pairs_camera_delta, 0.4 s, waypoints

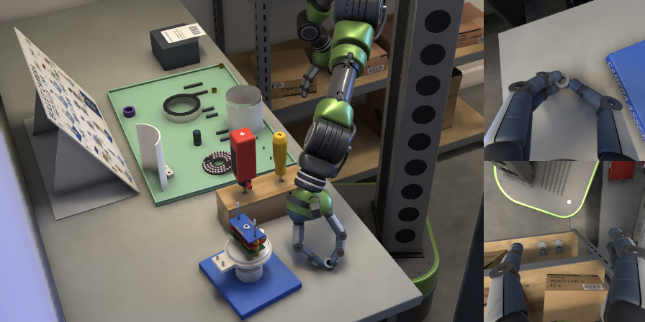R 264 -234 2239, -2 86 51, -92 19 -35, 126, tips 0 -75 146, 12 74 147, -12 74 147. L 167 193 1367, 31 95 10, -95 30 6, 13, tips 0 16 145, 12 -12 146, -12 -15 147. Base. Camera 1902, -4 -77 -63

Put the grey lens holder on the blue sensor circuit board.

R: position x=+0 y=+0 z=+0 index index_x=+0 index_y=+0 index_z=+0 middle middle_x=+0 middle_y=+0 middle_z=+0 | L: position x=+0 y=+1 z=+0 rotation rx=-0.2 ry=+0.1 rz=+0.1 grip=+23 thumb thumb_x=+0 thumb_y=+14 thumb_z=+1 index index_x=+0 index_y=-11 index_z=+0 middle middle_x=+0 middle_y=-9 middle_z=-1 | base forward=+0 left=+0 turn_left=+0.0
